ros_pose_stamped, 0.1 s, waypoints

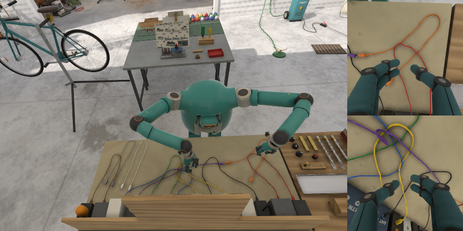R 439 -124 950, 4 14 -99, -81 59 5, 23, tips 0 -21 145, 12 19 146, -12 19 147. L 372 310 995, -22 -5 -97, -1 100 -5, 22, tips 0 20 145, 12 -19 146, -12 -19 146. Base. Camera 974 -124 2038, -67 -9 -74, -2 99 -10
right_pose: {position: {x: 0.4391, y: -0.1244, z: 0.9498}, orientation: {x: -0.449, y: 0.891, z: 0.052, w: 0.049}}
right_gripper: {position: 0.0226}
right_thumb: {thumb_x: 0.0000, thumb_y: -0.0206, thumb_z: 0.1455}
right_index: {index_x: 0.0115, index_y: 0.0192, index_z: 0.1465}
right_middle: {middle_x: -0.0115, middle_y: 0.0190, middle_z: 0.1467}
left_pose: {position: {x: 0.3719, y: 0.3104, z: 0.9950}, orientation: {x: 0.002, y: -0.994, z: 0.024, w: 0.110}}
left_gripper: {position: 0.0221}
left_thumb: {thumb_x: 0.0000, thumb_y: 0.0200, thumb_z: 0.1453}
left_index: {index_x: 0.0115, index_y: -0.0192, index_z: 0.1464}
left_middle: {middle_x: -0.0115, middle_y: -0.0192, middle_z: 0.1464}
base: {forward: 0.0000, left: 0.0000, turn_left: 0.000}

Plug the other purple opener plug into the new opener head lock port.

right_pose: {position: {x: 0.4059, y: -0.0405, z: 0.9499}, orientation: {x: -0.542, y: 0.838, z: 0.055, w: 0.036}}
right_gripper: {position: 0.0215}
right_thumb: {thumb_x: 0.0000, thumb_y: -0.0204, thumb_z: 0.1456}
right_index: {index_x: 0.0115, index_y: 0.0194, index_z: 0.1465}
right_middle: {middle_x: -0.0115, middle_y: 0.0196, middle_z: 0.1462}
left_pose: {position: {x: 0.3711, y: 0.3094, z: 0.9939}, orientation: {x: 0.002, y: -0.994, z: 0.025, w: 0.111}}
left_gripper: {position: 0.0216}
left_thumb: {thumb_x: 0.0000, thumb_y: 0.0206, thumb_z: 0.1456}
left_index: {index_x: 0.0115, index_y: -0.0197, index_z: 0.1468}
left_middle: {middle_x: -0.0115, middle_y: -0.0184, middle_z: 0.1467}
base: {forward: 0.0000, left: -0.0004, turn_left: 0.000}
